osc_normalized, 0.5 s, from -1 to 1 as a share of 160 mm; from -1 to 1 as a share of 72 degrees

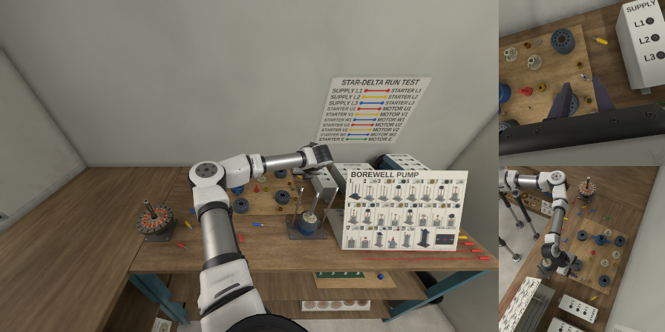R 876 -59 146, 56 15 -82, 25 -97 -1, 35. Base. Camera 255 21 625, 78 19 -59, 24 -97 0

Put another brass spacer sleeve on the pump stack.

[0.429, 0.154, -0.469, 0.000, 0.000, 0.000, 0.36, 0.000, 0.000, 0.000]
